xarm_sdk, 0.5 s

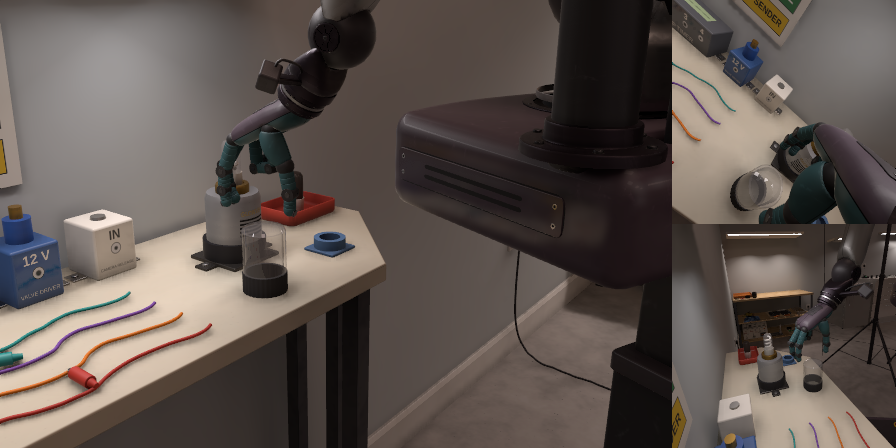R 447 161 122, 0 0 -100, 88 47 0, 78, tips 15 0 125, 24 93 126, 6 93 126, -10 40 66, -22 39 59. Camera -376 526 386, 82 -48 -31, -50 -86 0
arm.set_servo_cartesian([447.1, 160.9, 122.0, 180.0, 0.1, 118.0])
arm.set_gripper_position(693)
arm.move_thumb(14.5, -0.2, 124.6)
arm.move_index(24.0, 92.9, 125.9)
arm.move_middle(6.3, 93.2, 125.6)
arm.move_ring(-9.7, 40.3, 65.9)
arm.move_little(-21.7, 39.2, 59.1)

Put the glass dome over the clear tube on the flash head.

arm.set_servo_cartesian([444.6, 161.2, 117.7, 180.0, 0.1, 118.0])
arm.set_gripper_position(694)
arm.move_thumb(14.7, -0.5, 124.2)
arm.move_index(23.9, 92.5, 125.8)
arm.move_middle(6.3, 93.7, 125.5)
arm.move_ring(-9.7, 41.0, 65.9)
arm.move_little(-21.5, 39.2, 59.1)
